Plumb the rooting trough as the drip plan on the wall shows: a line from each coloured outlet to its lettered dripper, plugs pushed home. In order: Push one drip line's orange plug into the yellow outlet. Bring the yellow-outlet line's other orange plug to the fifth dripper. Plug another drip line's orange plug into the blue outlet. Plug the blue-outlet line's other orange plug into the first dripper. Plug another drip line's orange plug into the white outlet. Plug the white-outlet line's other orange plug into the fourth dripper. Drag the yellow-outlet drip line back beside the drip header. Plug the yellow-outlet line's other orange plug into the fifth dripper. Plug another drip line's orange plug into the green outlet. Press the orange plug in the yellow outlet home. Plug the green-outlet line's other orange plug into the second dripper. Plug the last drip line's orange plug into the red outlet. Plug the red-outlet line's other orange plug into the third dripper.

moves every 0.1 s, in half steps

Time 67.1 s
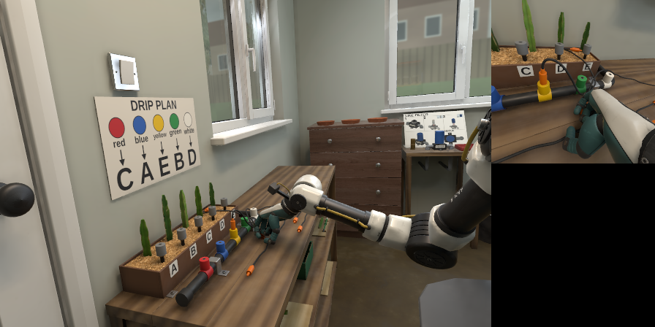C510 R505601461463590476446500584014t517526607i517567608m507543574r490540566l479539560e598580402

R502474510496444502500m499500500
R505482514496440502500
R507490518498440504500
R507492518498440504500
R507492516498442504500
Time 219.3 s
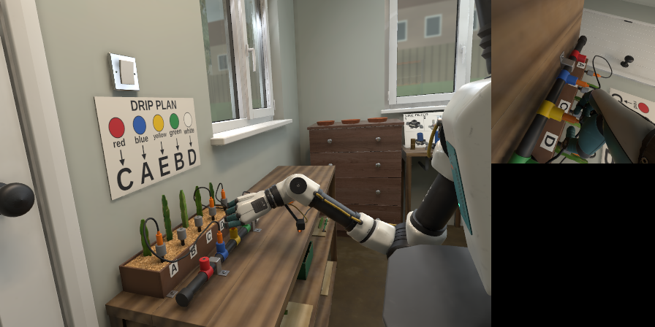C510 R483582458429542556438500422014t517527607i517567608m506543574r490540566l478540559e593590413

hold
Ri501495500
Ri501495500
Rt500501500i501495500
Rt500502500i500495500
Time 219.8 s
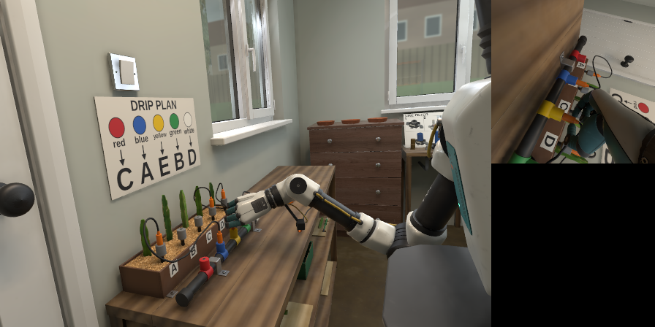C510 R483582458429542556438500422004t517532607i518559608m506543574r490540566l478540559e593590413

Rt500503500i499501500
Rt500504499
Rt501508495i502489494m500500499r500500499
Rt503517489i505479487m500500497r500500497l501500498
Rt504523483i506474480
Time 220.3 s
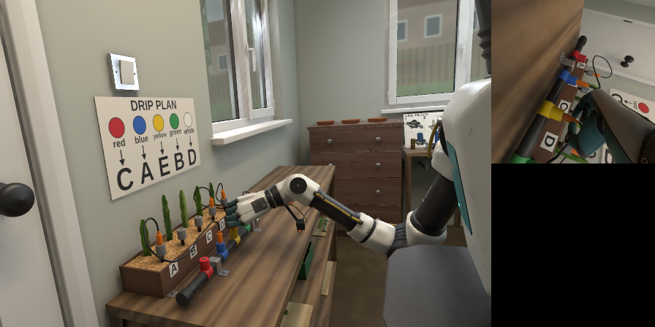C510 R483582458429542556438500422001t518535606i518558608m506543572r490540564l479540558e593590413

Ri506476482m500500497r500500497l501501497
Rt503525483i506475481m500500497r500500497
Rt503523484i506476482m500500497r500500497l500500498
Rt503519487i505479485m500500497r500500497l500500498
Rt502515491i504482489m500500497r500500497l500500498
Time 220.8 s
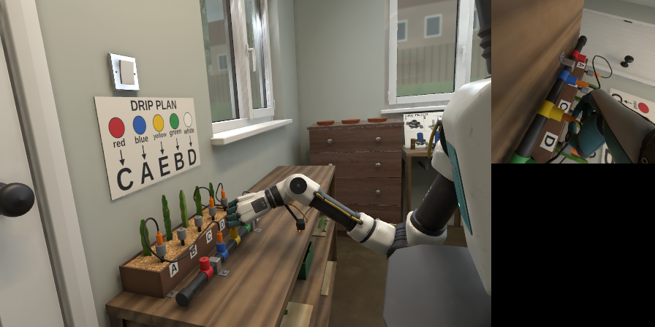C510 R483582458429542556438500422000t518535606i518558608m506543567r490540560l479540554e593590413

Rt501510494i503486492m500500497l500501498
Rm500500497r500501497l500501498
Rm500500497l500501498
Rt501512493i503486491m500501498l500501498
Rr499501499
R500498498t501513492i503485490m500501499
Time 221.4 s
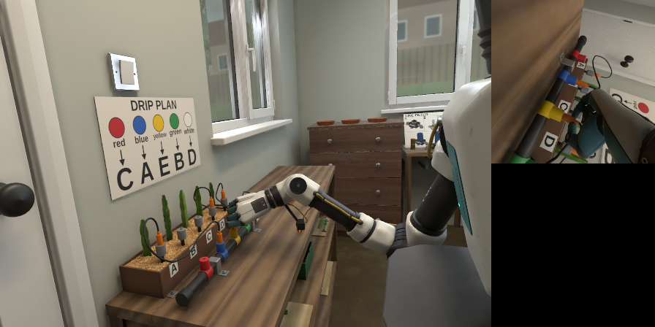C510 R483582458429542556438500422001t518535606i518557608m506544563r490541556l478542551e593590413

R500502498496500504500t501515491i503484489r500502499
R502508498492500508500t502518490i504481487
R502514498490500510500t502520487i504479484
R502518498490500508500t503522485i505477482
R500518498492500504500t505524483i506475480
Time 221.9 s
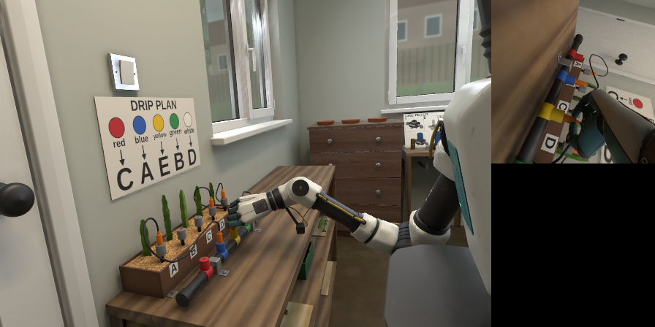C510 R483583458427541554438492422001t516535606i518557608m506545562r490543556l478542551e596590414

hold
hold
R500506500500500500500
R502500500t505519489i505480486
R502498500502500500500t502507497i502492496
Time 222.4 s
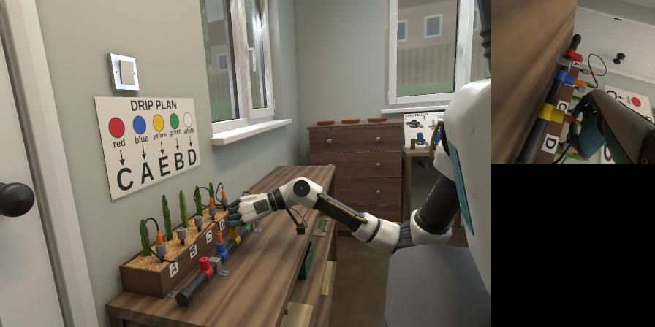C510 R483583458426541554438491422001t516535606i518558608m506545562r490543556l478542551e597590414

Rt500499500i500501500
R500498498t499496500i499503500
Rt499494500i499505500
Rt501490501i499509499m500499505r500498504l500498504
Rt501495501i499508499m500499506l500499503
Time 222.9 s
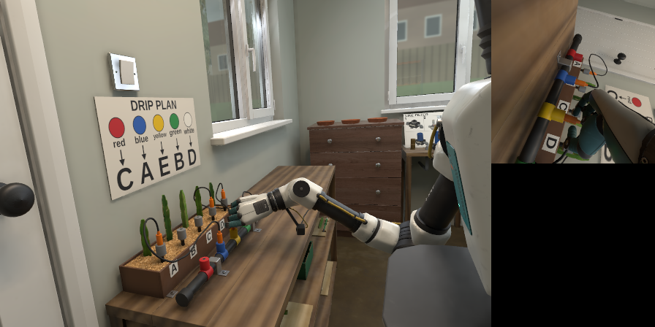C510 R483583458426541554438491422011t515528606i518564608m506544564r490542557l478541552e597590414

Rt502498500i500504499m500501507r500498507l501498506
R502494496t501501500m500500506l500500503
R513492489i500499500m500499505r500500504l500500503
R525484481r500500502l500500502
R545474472500502500500m500500502r500500502
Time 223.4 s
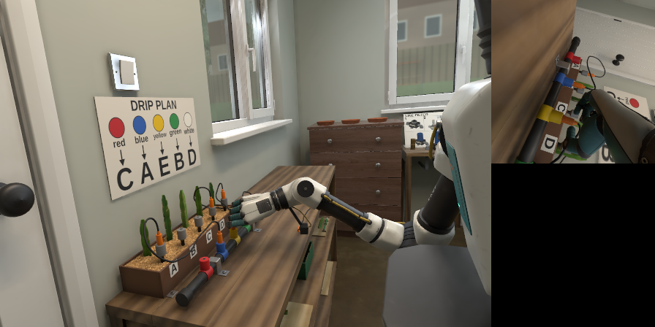C510 R485582457426541554438491422014t517527606i517567607m506543573r490540564l478540558e599590414

R559466471498506500500
R558468497494516498500l500500501
R549472532490528498500r500500501
R541476570486540497500l501499501
R542474590482548497500
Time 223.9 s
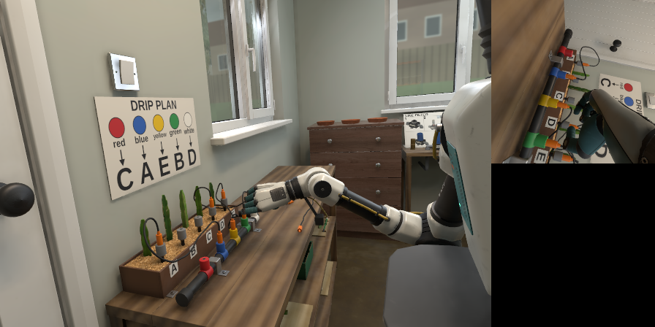C510 R499576463439546564424487437014t517527606i517567607m506544574r490540566l479539559e612586419

R546472602480554495500
R547470606480556495500
R545472604482556495500
R545474606482556495500
R545478608482556495500
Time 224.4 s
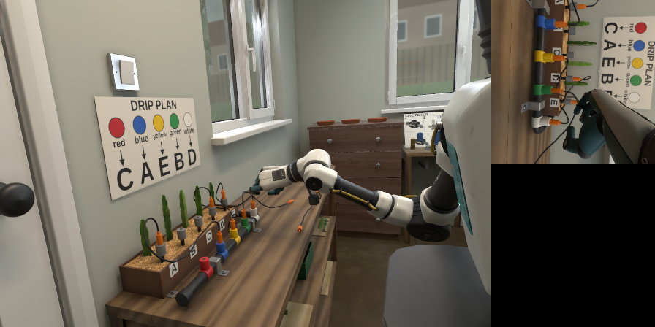C510 R511570489473560575404483479014t517527606i517567607m506544574r490540566l479539560e613579429

R547486610482554495500
R549498608482552495500
R549508608482550495500
R549518608484546495500
R547524606484544495500
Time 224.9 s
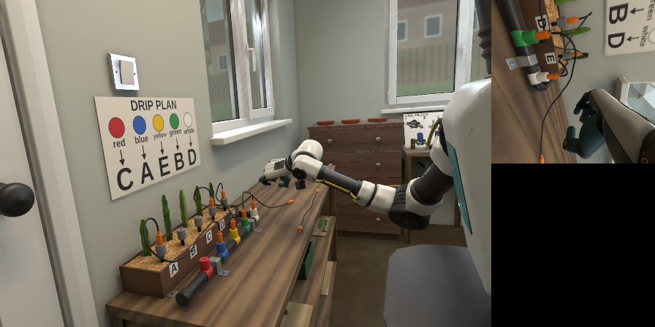C510 R524573515505572570403486521014t517527606i517567607m506544574r490540566l479539560e606573436

R547530606486542495500
R547534604486540495500
R547536606486540495500
R546536602486540495500
R540540590488538495500
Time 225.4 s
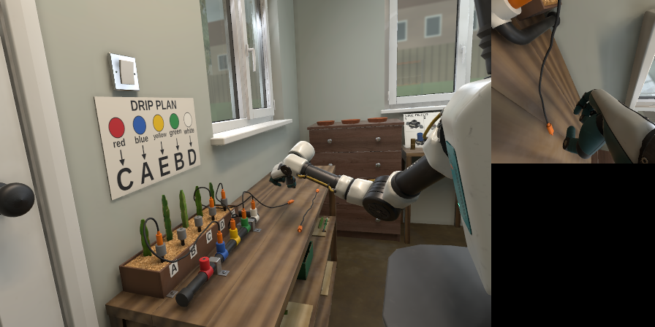C510 R535581538526578556414493551014t517527606i517567607m506544574r490540566l479539560e591567441

R535546576488534495500
R526554555490528496500
R516560535492522498500
R507556514494516498500
R504544502496512498500
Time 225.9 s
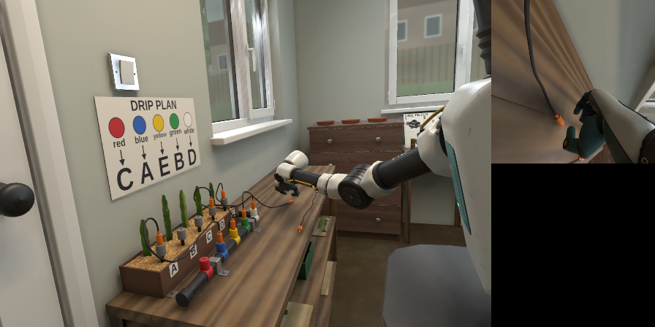C510 R541594551539582542427500569014t517527606i517567607m506544574r490540566l479539560e576558443

R500524498
hold
hold
R500496494
hold
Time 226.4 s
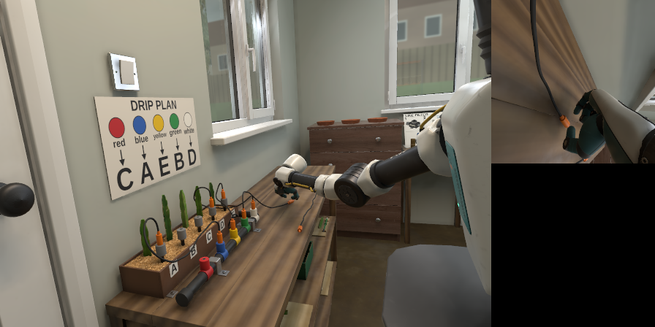C510 R541598551541582540429501571014t517527606i517567607m506544574r490540566l479539560e573557443

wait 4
R502496494
R504494494
hold
hold
hold
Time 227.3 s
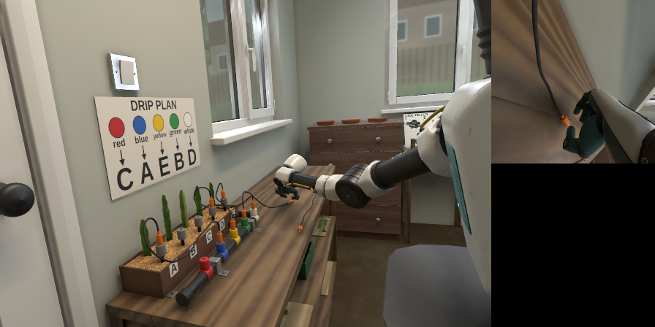C510 R542598551541582540429501571014t517527606i517567607m506544574r490540566l479539560e574557443

R502508496502498500500
R502520498502496502500
R504526496
R504518498
R502508496500498500500
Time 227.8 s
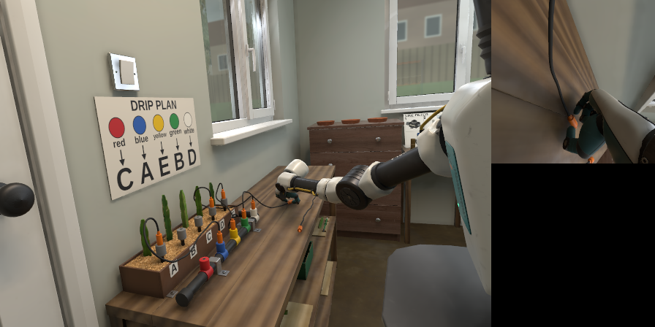C510 R542602551540582541428500569014t517527606i517567607m506544574r490540566l479539560e574558443

hold
hold
Rt501505500i501495500
hold
Ri500495500
Rt500502500i500495500
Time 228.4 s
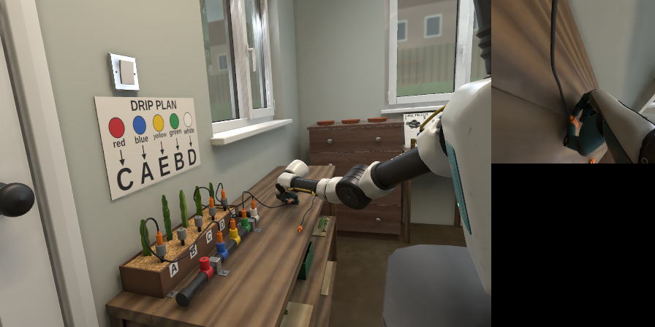C510 R542603551539582542428500569007t518531607i518563608m506544574r490540566l479539560e574558443

Ri501495500
Rt500502500i501495500
Rt500503500i500499500
Rt501508495i501492495m500500499r500500499l500500499
Rt502518488i503483488m500500497r500500497l500500497
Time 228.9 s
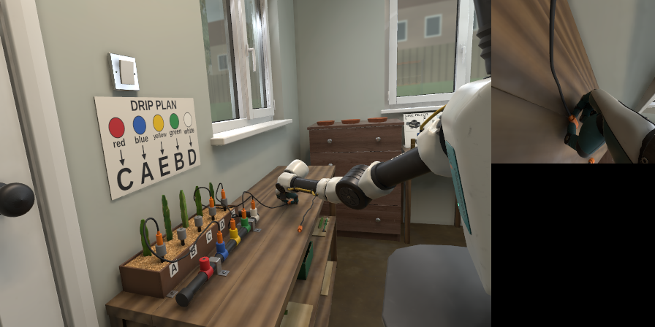C510 R542603551540582542428500569002t518534607i518559608m506544574r490540566l479539559e574558443

R502496496t504524483i506477482
Rt502521487i504480486m500500497r500500497l501500497
Rt502518489i504481488m500500497r500500497l501501497
Rt501514492i503485492m500500497
Rt500512493i502487493m500500497r499500497l500500498
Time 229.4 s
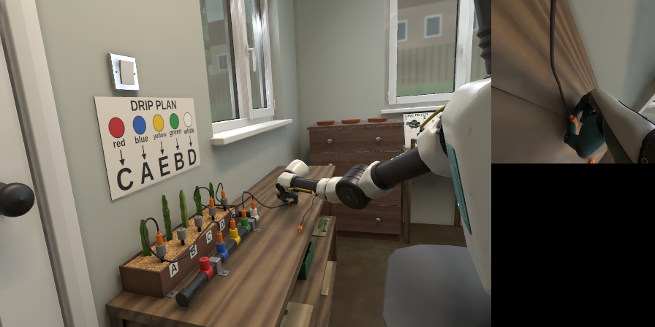C510 R542603551539582542428500569002t519534607i518558608m507544569r491540561l479540555e574558443

Rm500500497r499500497l500500498
Rt501514492i501486492m500500497l500500498
R502504494500500500500t503515492i497486491m500500497r500501498l500501498
R502502494t505518490i498483488m500500497r500501498
Rt505520488i503480485m500501498l500501499
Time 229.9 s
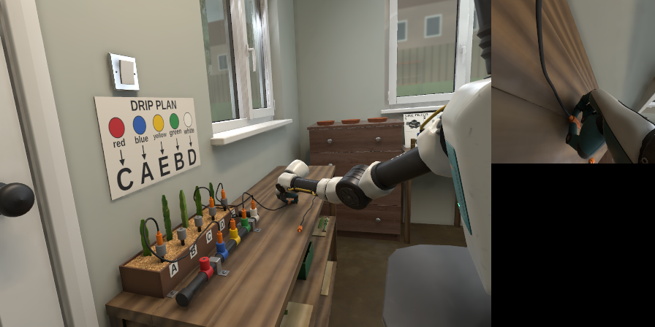C510 R542603551539582542428499569001t517534606i518557608m507544564r490541557l479541552e574558443

Rt505523485i506478483r500501499l500501499
Rt505525482i506476480
Rt504523484i505478482m500501499r500502499
Rt503519488i504481486m500501498l500501499
Rt502515492i503485490m500501498r500501498
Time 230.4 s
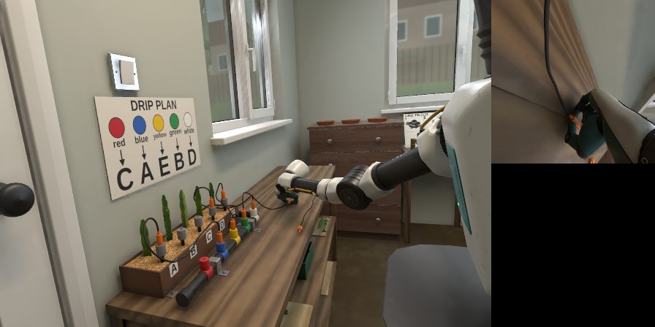C510 R542603551539582542428500569002t518535606i519557608m506545562r490542556l478542551e574558442

Rt502512493i502487491r499501498
R502492496t502516490i503483488m500500501r499501499
R502484496t503519488i503481486r500501500
R502470496t503521487i502479484r500500501l500500501
R502452496t503518490i503482488
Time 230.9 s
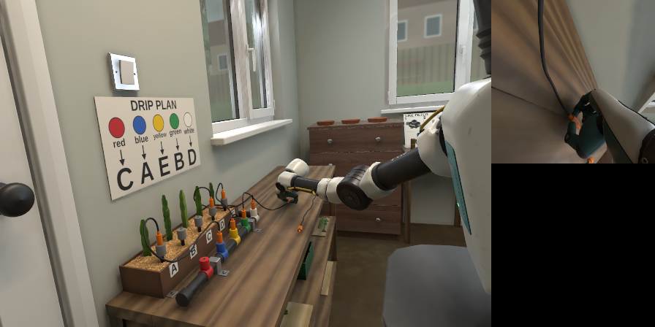C510 R542601551539582542428500569002t518535606i519557608m506546562r490543555l478542550e575559443

R500436496t502513493i503486491m500500499r500501499l500500499
R500422494498500502500t501511495i502488493r500501499l501500500
R499410488494502508500
R495406478487502517500m500500501r500499501
R490404466481504527500
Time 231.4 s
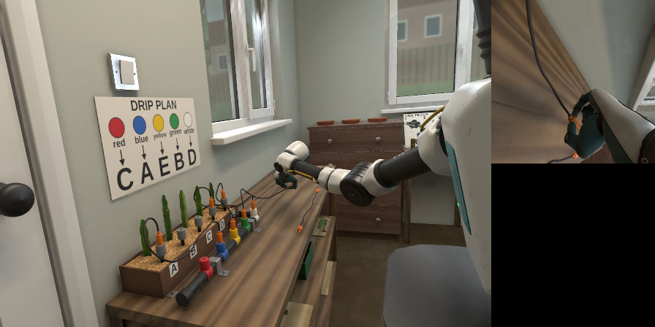C510 R541584549535585538428499569002t518534606i520557608m506546561r490544555l478543550e578557445

R488404455472504535500t502513493i502487491
R486402449468506539500t502516491i502484489
R484400447466506543500t503518489i504482487m500499500l500499500
R482402449468506543500t502521488i505481486
R484410451468504539500t502523485i505479483
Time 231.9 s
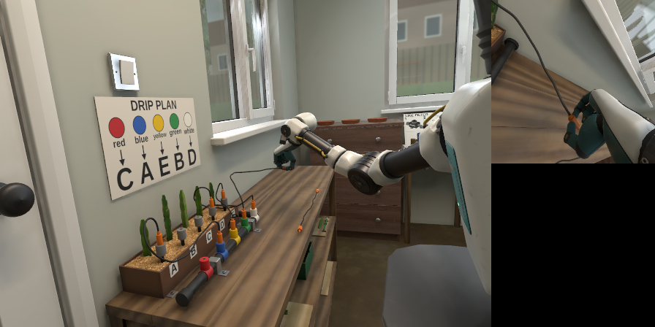C510 R536562537507598516432493573002t519534606i519557608m506545562r490543556l478542550e586550450

R488424459473504533500t503525483i506477481
R491442468479504525500
R495464480487502515500t502525483
R499480488494502508500t501521487i505480485
Rt500517490i504483488m500501498r500501498l500501499
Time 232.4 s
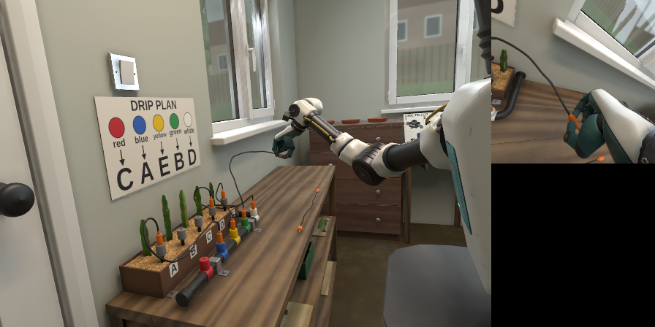C510 R533551531490599501435492576001t520535606i519557607m506545562r490543556l478542550e589545453

Rt499513493i503486491
Rt499511495i502488493m500501499r500501499
Rm500500501l501500501
hold
R500496498t503511494i495489492r500499501
